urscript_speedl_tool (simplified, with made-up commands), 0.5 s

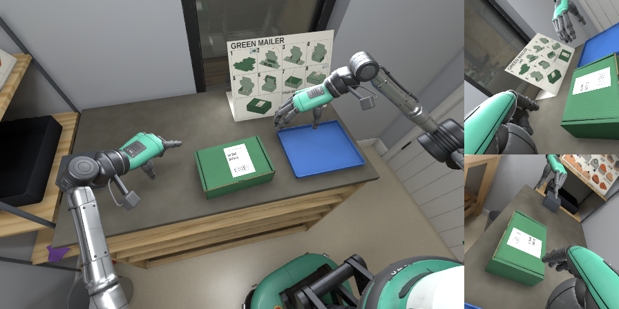R 202 494 429, -7 100 -3, -99 -7 -7, 96, tips 15 -12 123, 21 106 124, 4 107 125, -13 107 122, -28 104 102. L -178 498 310, 15 94 31, -59 34 -73, 71, tips 15 12 123, 15 -105 124, 6 -44 74, -10 -40 66, -21 -39 60. Base. Camera 679, 1 84 55, 100 -1 0

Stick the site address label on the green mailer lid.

halt
